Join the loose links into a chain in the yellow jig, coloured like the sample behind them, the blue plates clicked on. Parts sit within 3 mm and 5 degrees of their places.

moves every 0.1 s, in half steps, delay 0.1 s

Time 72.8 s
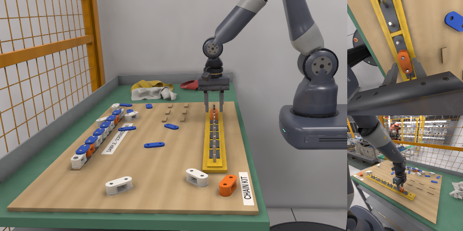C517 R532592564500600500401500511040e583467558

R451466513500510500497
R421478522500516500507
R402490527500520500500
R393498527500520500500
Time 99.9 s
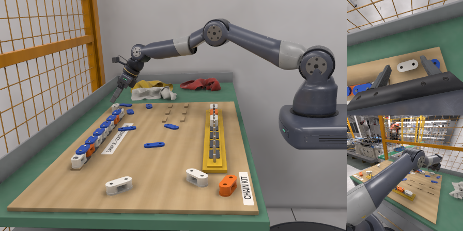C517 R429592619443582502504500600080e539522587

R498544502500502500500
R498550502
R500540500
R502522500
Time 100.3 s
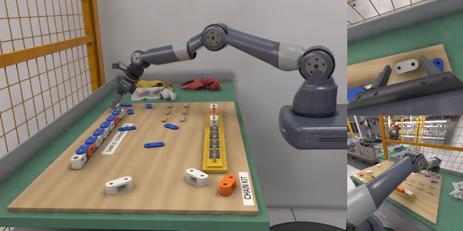C517 R429599619443582503505500600080e538527587

hold
hold
R502498498500500500460
R502498498500500500460
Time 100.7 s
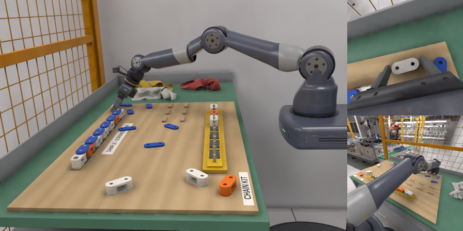C517 R429602619443582503505500600080e537529587

R502498500500500500460
R502498500500500500460
R502498500500500500490
R502498500500500500490
R502498500500500500490
hold
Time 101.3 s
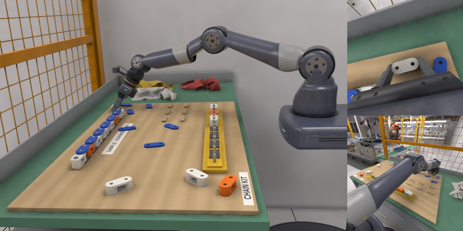C517 R429602619443582503505500600065e537529587

hold
R502498498
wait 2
R502478500
R502454498
R505428497
R512422490
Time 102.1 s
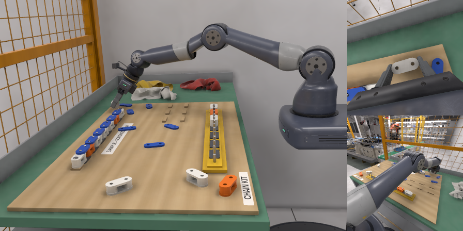C517 R429596619443582503505500600065e538526587

R530436467
R552462440
R567482423500502500500
R574492416
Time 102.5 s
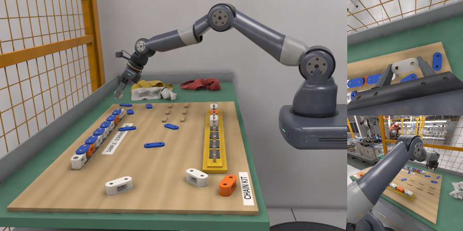C517 R436585610443582503505500600065e544509583

R577498415
R574500416
R574502416
R574502416498502500500
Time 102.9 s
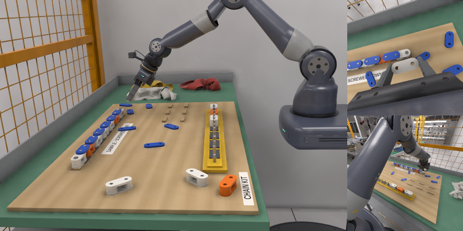C517 R452584592443582503506500600065e553490573

R574500416
R574500416500502498500
R575500414
R574500416
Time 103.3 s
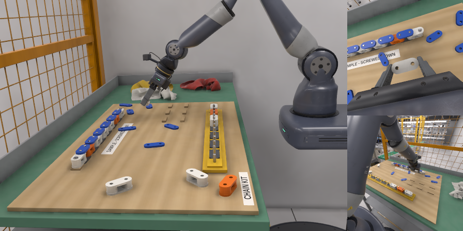C517 R468585574443582504507500600065e563479563

R574498416
R574498416500502500500
R572500418
R572500418498502500500
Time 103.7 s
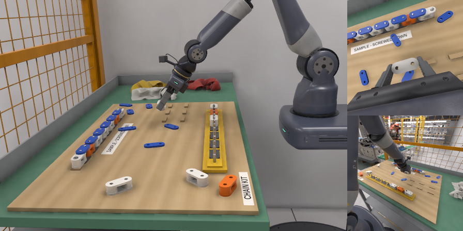C517 R486584553443582505508499600065e574471552

R574500416498502500500
R574500416
R574500416500502500500
R572500416
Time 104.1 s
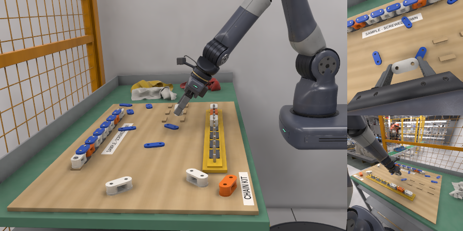C517 R500584536443582505509500600065e581468546

R572500416498502500500
R572502418
R569502421
R564504428498502500500
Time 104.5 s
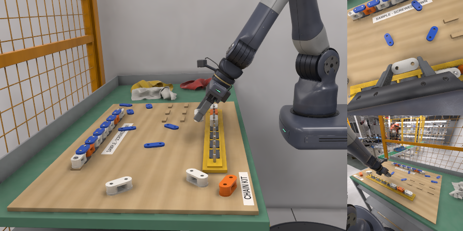C517 R516584518443582506510500600065e590465538

R551510444
R533514463
R515510483
hold
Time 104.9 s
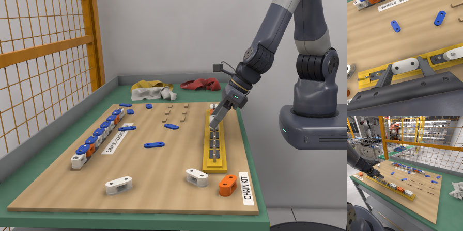C517 R525586507443582506511500599065e593466532

hold
hold
hold
R500500502
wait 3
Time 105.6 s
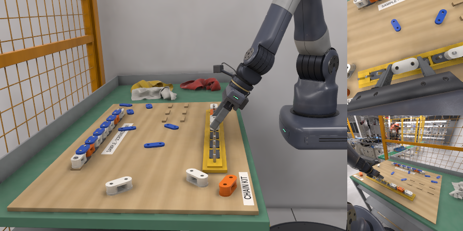C517 R525587507444582506511500599065e593466532

R499510504
R499520504500502500500
R500528502
R500532502
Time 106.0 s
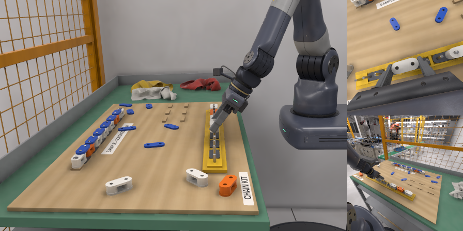C517 R525590507444582506512500599065e591467530

R502534502
R502532502
R502520500
hold
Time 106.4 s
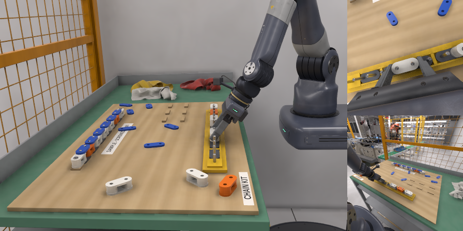C517 R525597507444582507512500599065e584471525

hold
hold
R500500502498500500514
R500500502498500500508
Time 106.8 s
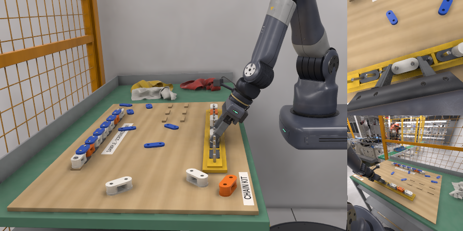C517 R525597507444583506512500599069e584471525

hold
hold
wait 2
R502484502
R502470502
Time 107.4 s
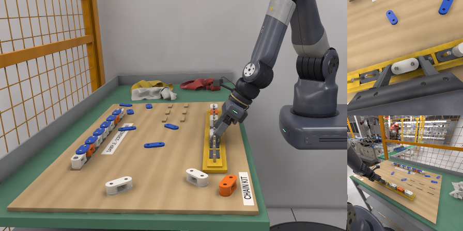C517 R525597507444583506512501599073e584471525

R502460502
R498456500
R485458483500494498500
R466466463500488498469
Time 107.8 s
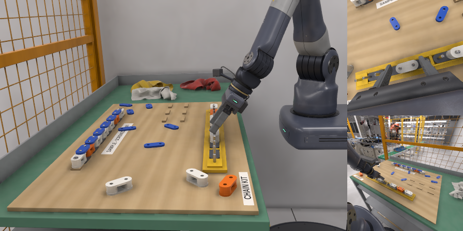C517 R524588507444583506511501599073e590467530

R443480443501482496500
R430490426501478494500
R424496417501476494500
R424498417501476494500
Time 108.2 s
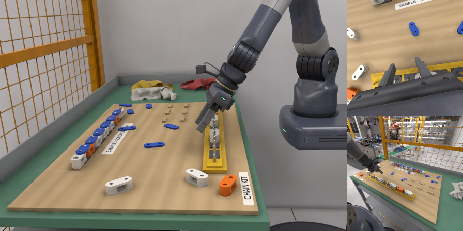C517 R511585493447584498497500600049e587469528

R422498416499474494500
R423498419499474494500
R423498419501474496500
R425500419501474496500
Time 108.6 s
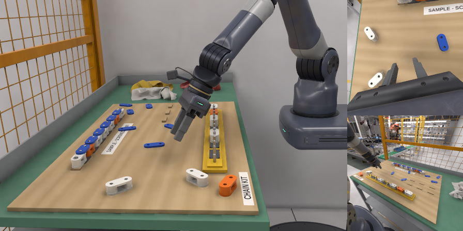C517 R492585472452587488477500597042e573480519

R425498419501476494500
R425498419503476494500
R426498417503474496500
R427500419501474496500
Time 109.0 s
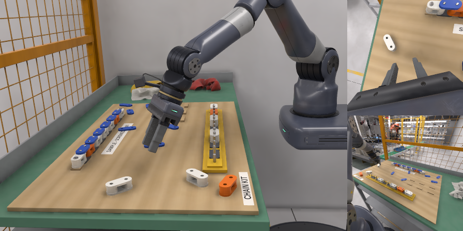C517 R478585456458589483462500592042e564490513

R432506428501478496500
R440512438500482498500
R461522458500486500500
R480530478500492500500
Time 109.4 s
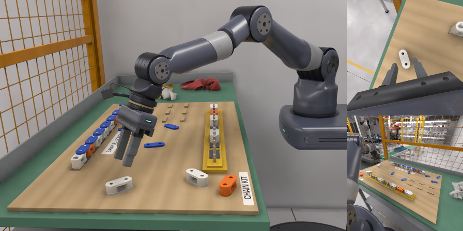C517 R463588441464591478447500585042e552512505

R493520493
hold
hold
hold
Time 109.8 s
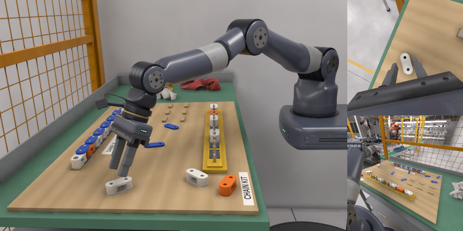C517 R462592440465591477446500584042e549521503

hold
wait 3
R500518500
R496542499
R498550500
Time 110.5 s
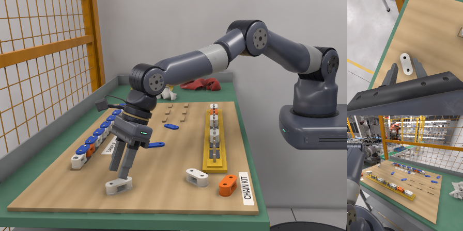C517 R462595439465591477446500584042e549521502

R500542500
R502524502
hold
hold
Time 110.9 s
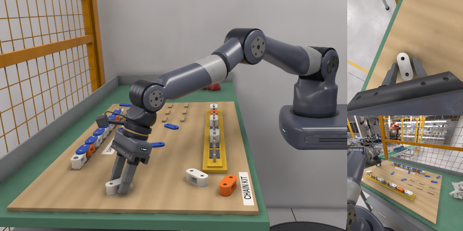C517 R461603439465591477446500584042e548527502

R504498501500500500460
R502498500500500500460
R502498502500500500460
R502496502500500500467
hold
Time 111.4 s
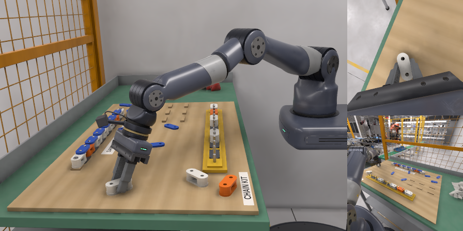C517 R461603439465591477446500584028e548527502

hold
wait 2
R502478502
R504454503
R506430503500498502500
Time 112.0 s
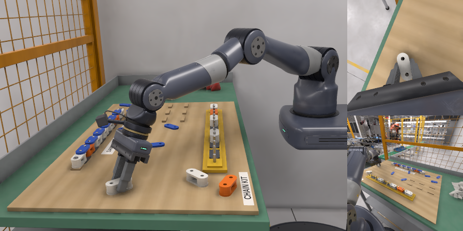C517 R461600439465591477446500584027e548524502

R511422506500496500500
R536436517500486500500
R564462530500474500500
R584478540500466500500
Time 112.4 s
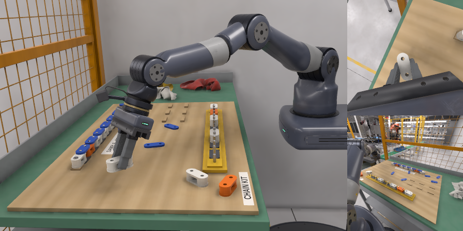C517 R464587440466591475442500581027e551514504

R591492545500464498500
R593498546500462498500
R594500544502462498500
R596500544502462498500
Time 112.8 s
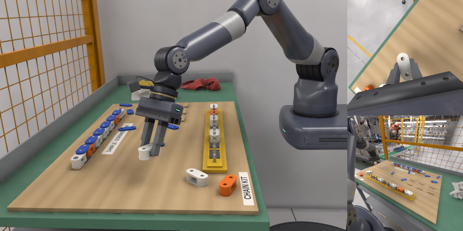C517 R483585449473591467422500563027e561493513

R595500546500462498500
R595500546500460498500
R593500546500462498500
R590502543500464500500
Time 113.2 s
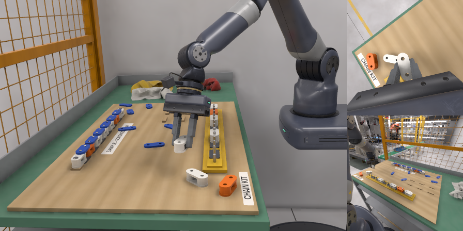C517 R503585459484591461408500539027e570481520

R582502540500466500500
R565508532500472498500
R547512523500480498500
R524510513
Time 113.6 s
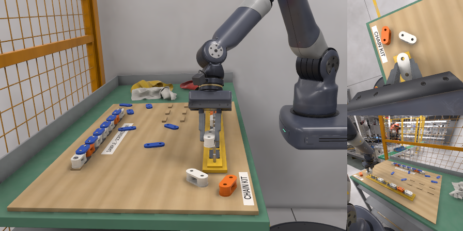C517 R520585467494591458401500515027e577475526

hold
R502500502500498500500
hold
hold
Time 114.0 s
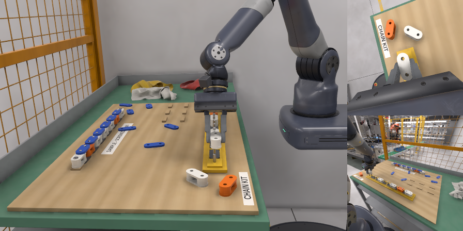C517 R523587468496591458401500510027e577474526

R498506502
R496514501
R496518501
R500518502
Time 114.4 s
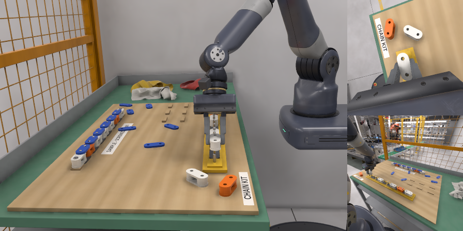C517 R523589468496591458401500510027e576475526

R502522500
R502528500
R502530502
R502524502
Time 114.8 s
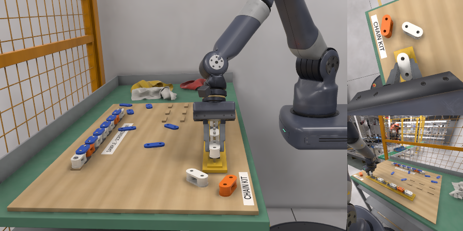C517 R522595468496591458401500510027e572478523

R502514502
hold
hold
R502500502500500500515
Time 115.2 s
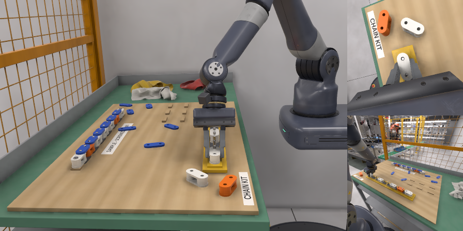C517 R522598468496591458401500510027e571479523

R502500500500500500513
hold
hold
hold
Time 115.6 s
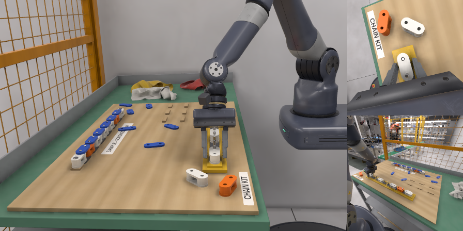C517 R522598468496591458401500510040e571479523

hold
R502468502
R502442500502500500500
R503440484506506499500
R505454464515514497505
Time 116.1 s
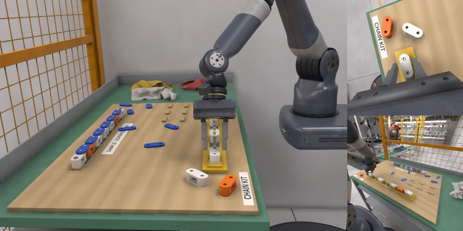C517 R522590468496591459401500511040e574477524

R508474447521520498500
R509488439523522496500
R510498435523524494497
R510500435524526492500
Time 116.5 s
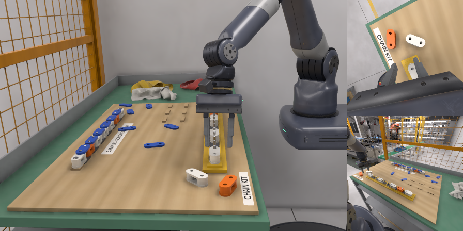C517 R524586455494597475403501525043e578477518

R512500437522526492500
R512502437522524492500
R511510441520522491500
R511520449518518491500
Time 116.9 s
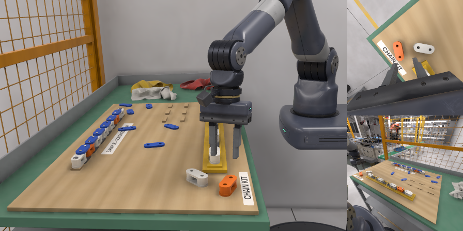C517 R526586441497600493409500542042e577486505

R508528469511512494500
R505530485
R500518498500502500500
hold
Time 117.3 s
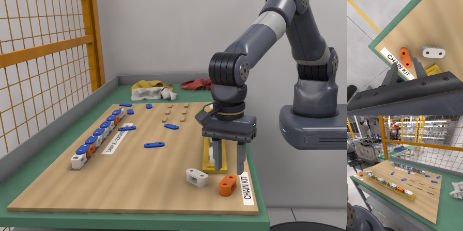C517 R527592435500600500413500549042e574496496

hold
hold
R500522502
R498544502
R498552502
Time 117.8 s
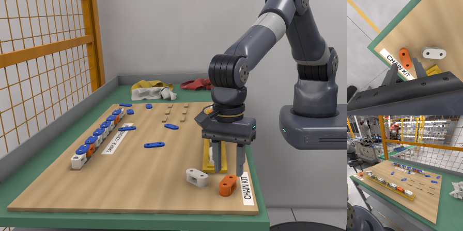C517 R527594435500600500413500549042e573497495

R500542502
R502524502
hold
hold
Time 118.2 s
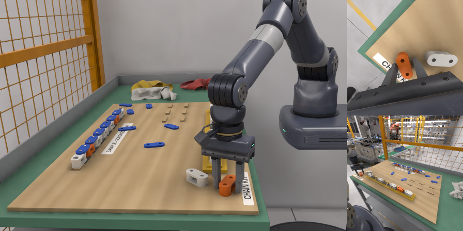C517 R526603435500600500413500549042e572501493

R502498500500500500460
R502500500500500500460
R502500502500500500462
hold
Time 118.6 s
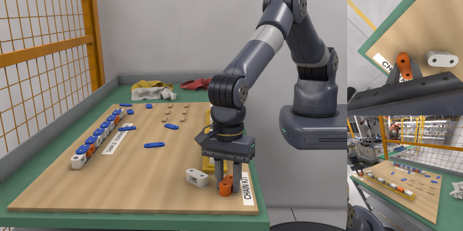C517 R527604435500600500413500549028e572501493

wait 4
R500500502
hold
hold
R500482502
R500462502
R502438502
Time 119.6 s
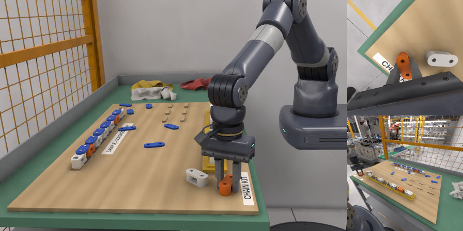C517 R526603435500600500413500549027e572501493

R502428509500498500500
R502436535500492500500
R500456565500486500500
R498474587500482500500
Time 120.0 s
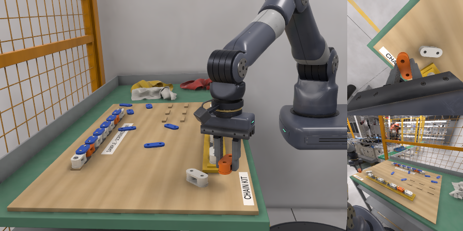C517 R526589438500600500412500547027e574493498

R496488597500480500500
R498496601502478500500
R498500601502478500500
R498500601502478498500
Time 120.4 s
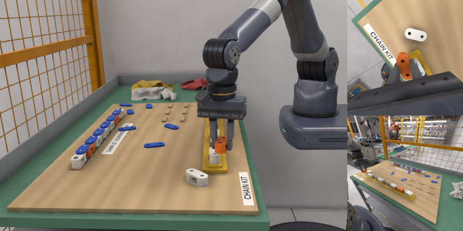C517 R526586458500600500406500533027e576482510

R498498599500478498500
R499500593500480500500
R499504585502482500500
R499510563502488500500
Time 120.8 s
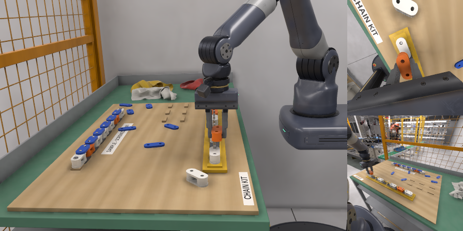C517 R525586479501600500402501518027e578476521

R499512540500492500500
R500506520
hold
R502498502
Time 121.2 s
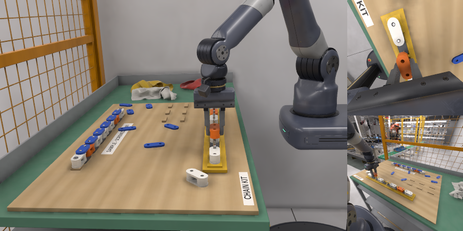C517 R525588489501600500401501511027e578474525

hold
R500500502
R500510500
R498520498
R498526498
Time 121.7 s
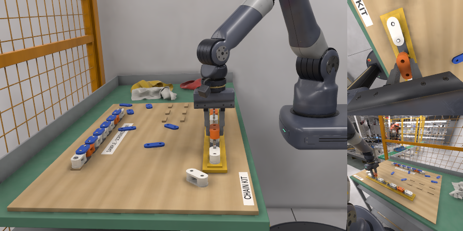C517 R525589489501600500401501511027e577474525

R500530500
R502534502
R502534502
R500520502
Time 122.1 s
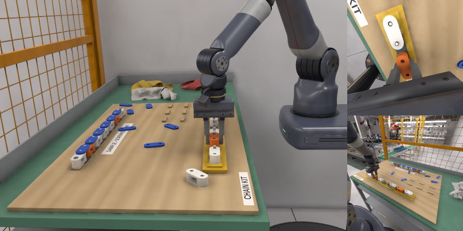C517 R524597488501600500401501511027e573478522

hold
hold
R502500502500500500514
R502500500500500500513
